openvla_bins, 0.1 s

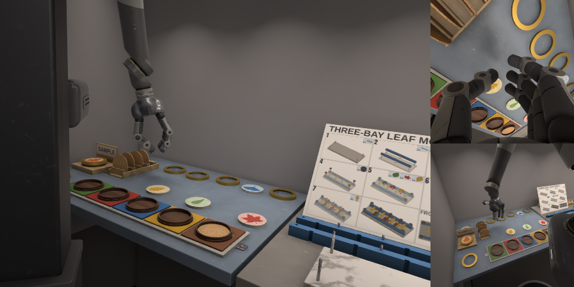R -213 8 1085, 16 95 25, 94 -23 26, 14, tips 0 -19 175, 30 18 178, 0 18 178, -30 17 178. Base. Camera 358, 7 -98 -19

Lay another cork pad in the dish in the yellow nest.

117 124 146 126 102 130 23 128 128 128 128 128 128 128 128 128 128 128 128 128 128 128
